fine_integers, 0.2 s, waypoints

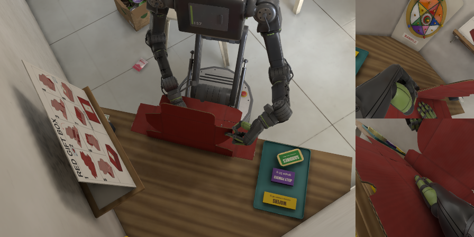R 434 -23 787, 33 27 -90, 77 48 43, 30, tips 56 104 74, 27 144 97, 4 154 101, -18 146 96, -40 122 84. L 518 172 1017, 1 -95 -31, -98 -8 20, 0, tips 21 -44 80, 17 -49 125, 6 -44 75, -10 -40 66, -22 -39 60. Base. Camera 1025 225 2315, -37 -19 -91, -25 96 -9
43390,-2268,78660,13958,25561,6110,2973,5556,10417,7403,2660,14359,9676,426,15421,10136,-1784,14554,9629,-3952,12238,8378,51813,17151,101748,15655,-12422,9141,0,2084,-4400,8023,1700,-4884,12476,602,-4363,7453,-993,-4005,6599,-2244,-3881,5954,0,0,0

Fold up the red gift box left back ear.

43002,-2344,77026,14316,26213,5196,1468,5547,10418,7381,2655,14119,9957,426,14421,11136,-1684,13554,10629,-3952,12038,8678,48552,17177,100927,14703,-14237,8908,0,2193,-4526,8064,1635,-4884,12510,603,-4399,7468,-991,-4006,6590,-2201,-3909,5925,4,-1,2
